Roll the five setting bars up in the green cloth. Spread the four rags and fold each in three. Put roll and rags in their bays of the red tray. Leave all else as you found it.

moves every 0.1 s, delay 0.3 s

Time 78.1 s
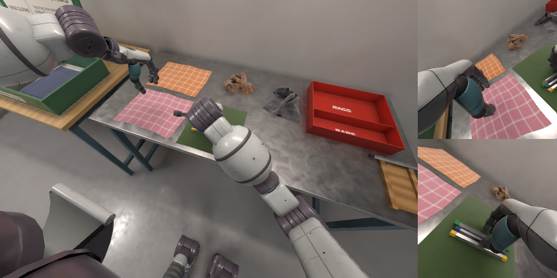C557 R503635354502600505534494594021t522537653i530579654m506579655e572634258 L438599378500600500460500408050t521477653i530407655m506407654e336537284 E524557

R504490497
R508492497
R514495497
R519495496e516498496
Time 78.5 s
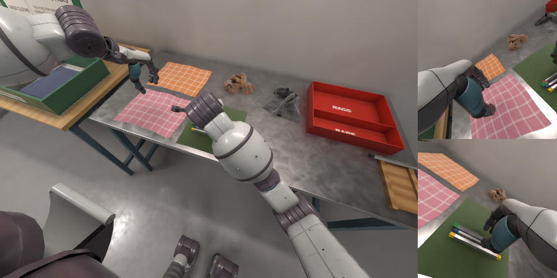C557 R503628352502600505534494594021t522537653i530579654m506579655e571633260 L438599378500600500460500408050t521477653i530407655m506407654e336537284 E524557

R525496493e521498492
R531495492e524499488
R536496491e526500484
R539497490e528499482
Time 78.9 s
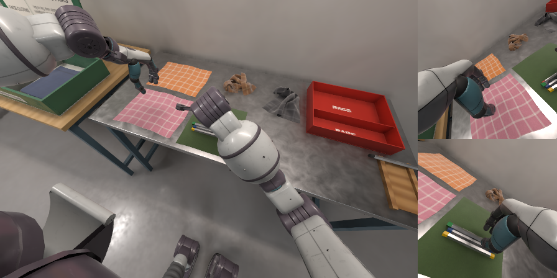C557 R508626351502600505534494594021t522537653i530579654m506579655e575632259 L438599378500600500460500408050t521477653i530407655m506407654e336537284 E524557

R543497490e531498479
R546497489e533497477
R549497488e534496474
R551497487e535495472
